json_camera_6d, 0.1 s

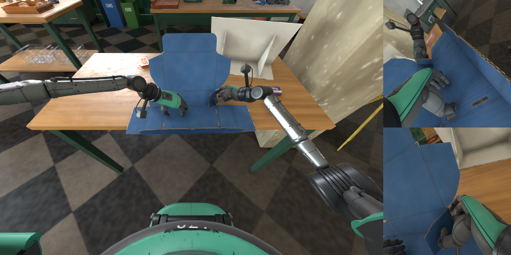R 107 -149 626, -84 27 47, 21 -63 75, 29, tips 16 16 107, 16 77 107, 6 43 74, -10 40 66, -21 39 59. L -78 -64 593, 0 37 93, -100 7 -2, 51, tips 15 -14 124, 21 -80 125, 4 -79 126, -12 -80 121, -28 -82 109. Base. Head 0 46. Camera 1263, 0 -58 -81
{"right": {"position": [0.107, -0.149, 0.626], "rotation": [-0.499, -0.728, -0.470, 0.214, -0.629, 0.747], "gripper": 0.029, "thumb": [0.016, 0.016, 0.107], "index": [0.016, 0.077, 0.107], "middle": [0.006, 0.043, 0.074], "ring": [-0.010, 0.040, 0.066], "little": [-0.021, 0.039, 0.059]}, "left": {"position": [-0.078, -0.064, 0.593], "rotation": [0.070, 0.925, -0.374, -0.998, 0.066, -0.024], "gripper": 0.051, "thumb": [0.015, -0.014, 0.124], "index": [0.021, -0.080, 0.125], "middle": [0.004, -0.079, 0.126], "ring": [-0.012, -0.080, 0.121], "little": [-0.028, -0.082, 0.109]}, "base": [0.000, 0.000, 0.000], "head": [-0.001, 0.801]}

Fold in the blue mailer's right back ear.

{"right": {"position": [0.104, -0.149, 0.629], "rotation": [-0.495, -0.731, -0.470, 0.204, -0.623, 0.755], "gripper": 0.023, "thumb": [0.017, 0.021, 0.107], "index": [0.017, 0.073, 0.108], "middle": [0.006, 0.043, 0.074], "ring": [-0.010, 0.040, 0.066], "little": [-0.021, 0.039, 0.059]}, "left": {"position": [-0.080, -0.058, 0.601], "rotation": [0.067, 0.922, -0.381, -0.998, 0.058, -0.036], "gripper": 0.048, "thumb": [0.017, -0.017, 0.124], "index": [0.021, -0.079, 0.126], "middle": [0.004, -0.078, 0.126], "ring": [-0.012, -0.080, 0.121], "little": [-0.028, -0.082, 0.109]}, "base": [0.000, 0.000, 0.000], "head": [-0.001, 0.801]}
